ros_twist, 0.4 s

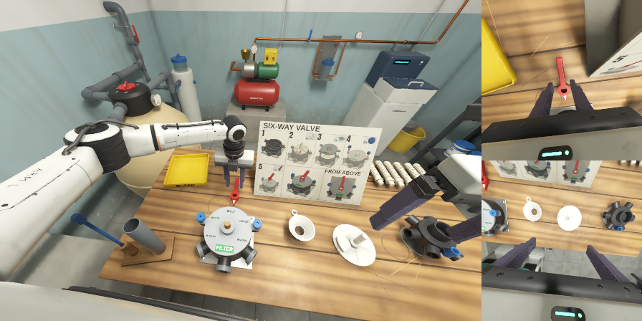R 320 -300 279, 0 0 -100, 0 -100 0, 128. L 520 94 61, -3 1 -100, 4 -100 -1, 42. Base. Head 9 46. Camera 150 12 588, 69 11 -72, 16 -99 0

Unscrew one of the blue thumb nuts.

right_twist: {linear: {x: 0.000, y: 0.000, z: 0.000}, angular: {x: 0.00, y: 0.00, z: 0.00}}
right_gripper: {position: 0.128}
left_twist: {linear: {x: -0.047, y: 0.021, z: 0.073}, angular: {x: -0.02, y: 0.01, z: -1.08}}
left_gripper: {position: 0.046}
cmd_vel: {linear: {x: 0.000, y: 0.000}, angular: {z: 0.000}}
head: {pan: 0.00, tilt: 0.00}
